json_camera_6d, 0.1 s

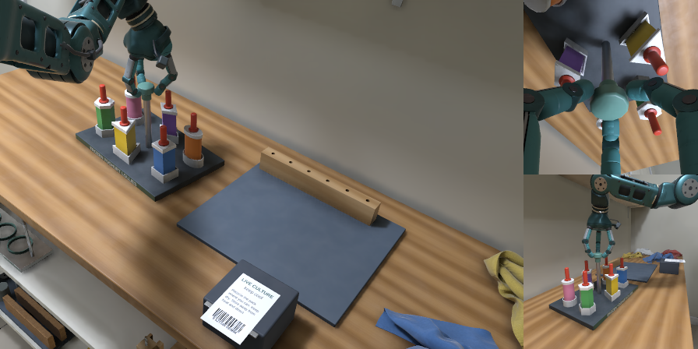R -261 -197 1082, -20 71 67, -98 -18 -11, 37, tips 0 -27 152, 22 13 152, -23 14 152. Base. Camera 711, 10 -79 -61
{"arm": {"position": [-0.261, -0.197, 1.082], "rotation": [-0.046, 0.680, -0.731, -0.978, -0.180, -0.106], "gripper": 0.037, "thumb": [0.000, -0.027, 0.152], "index": [0.022, 0.013, 0.152], "middle": [-0.023, 0.014, 0.152]}, "base": [0.000, 0.000, 0.000]}

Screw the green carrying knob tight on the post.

{"arm": {"position": [-0.260, -0.198, 1.083], "rotation": [0.367, 0.673, -0.642, -0.900, 0.084, -0.427], "gripper": 0.039, "thumb": [0.000, -0.028, 0.152], "index": [0.023, 0.013, 0.152], "middle": [-0.023, 0.014, 0.152]}, "base": [0.000, 0.000, 0.000]}
